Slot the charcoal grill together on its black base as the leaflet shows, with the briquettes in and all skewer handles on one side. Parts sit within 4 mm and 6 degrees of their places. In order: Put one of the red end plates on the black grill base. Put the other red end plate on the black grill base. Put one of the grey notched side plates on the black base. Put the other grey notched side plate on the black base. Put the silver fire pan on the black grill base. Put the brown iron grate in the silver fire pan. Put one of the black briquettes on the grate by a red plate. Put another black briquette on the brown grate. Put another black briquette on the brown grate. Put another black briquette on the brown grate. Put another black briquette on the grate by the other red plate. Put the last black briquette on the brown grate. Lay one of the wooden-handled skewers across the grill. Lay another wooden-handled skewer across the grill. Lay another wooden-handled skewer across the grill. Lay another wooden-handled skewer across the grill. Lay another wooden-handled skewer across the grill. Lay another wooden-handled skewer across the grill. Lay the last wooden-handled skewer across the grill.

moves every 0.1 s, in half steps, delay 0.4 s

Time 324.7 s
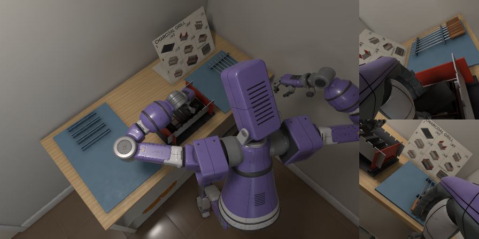C563 R630740417500600500424500565028t515525624i523569625m506568625r490540566e700717355 L512760410505600508453509412027t516474624i524432625m506432625r490457557e451721328

L453502477507526493500
L466502483506520495500
L483502492504512498500
hold
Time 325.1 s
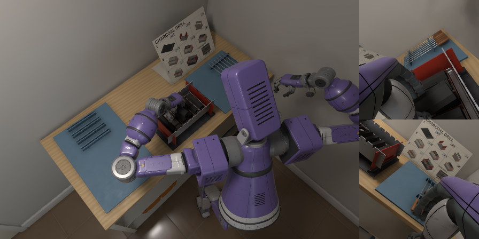C563 R630740417500600500424500565028t515525624i523569625m506568625r490540566e700717355 L499760404513598514435519427027t516474624i524432625m506432625r490457557e452721311

hold
hold
hold
L502516498498500502500
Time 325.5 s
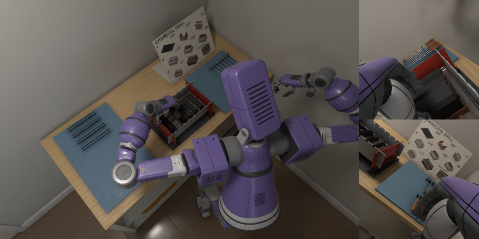C563 R630740417500600500424500565028t515525624i523569625m506568625r490540566e700717355 L495760401517597516429523434027t516474624i524432625m506432625r490457557e453721308

L502534498
L502554500498500502500
L500564500
L500560500
L500548500
